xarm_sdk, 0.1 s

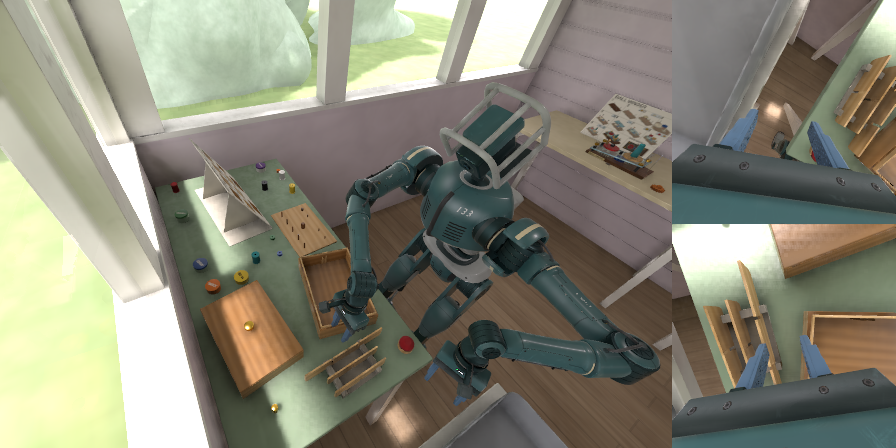R 551 104 108, 21 0 -98, 3 -100 0, 44. L 417 371 159, 21 5 -98, 31 -95 2, 70. Base. Camera 825 422 949, -40 -59 -70, -86 50 8
right.set_servo_cartesian([551.3, 103.6, 107.8, 179.8, -12.3, 1.6])
right.set_gripper_position(342)
left.set_servo_cartesian([417.1, 370.7, 158.5, 179.1, -12.4, 18.0])
left.set_gripper_position(541)
base.move(0.0, 0.0, 0.0)

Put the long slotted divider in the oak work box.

right.set_servo_cartesian([551.7, 103.3, 107.6, 179.8, -12.3, 1.6])
left.set_servo_cartesian([417.4, 370.3, 158.5, 179.1, -12.4, 18.0])
base.move(1.6, 10.0, 0.3)
